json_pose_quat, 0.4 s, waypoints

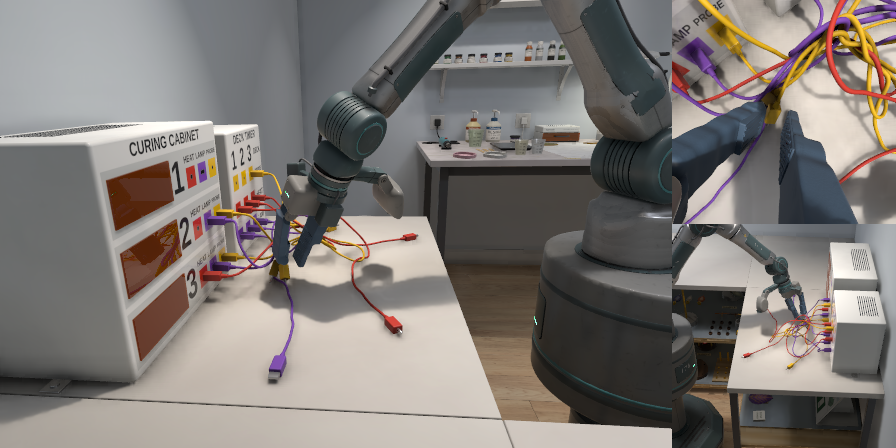R 544 340 48, 46 -5 -89, -49 -85 -21, 21. Base. Camera 164 904 314, 45 -84 -30, -88 -47 -3
{"arm": {"position": [0.544, 0.340, 0.048], "rotation": [0.044, -0.932, 0.275, -0.231], "gripper": 0.021}, "base": [0.000, 0.000, 0.000]}

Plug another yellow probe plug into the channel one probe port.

{"arm": {"position": [0.541, 0.339, 0.045], "gripper": 0.023}}
